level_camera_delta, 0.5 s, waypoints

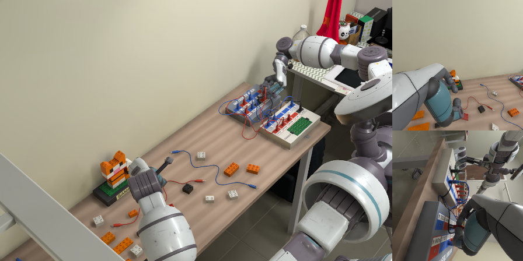R 287 1486 1835, -76 58 -31, 30 -10 -95, 0, tips 24 44 133, 28 69 136, 8 56 79. L -150 1283 1151, 38 82 43, 74 1 -67, 6, tips 24 -39 133, 26 -77 135, 9 -54 93. Camera 1560, -1 68 73, 100 1 0

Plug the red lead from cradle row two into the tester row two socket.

R504511503496500503500t501504498i501496498m500500500 L500500500500500500499t500500500i500500500m500500500
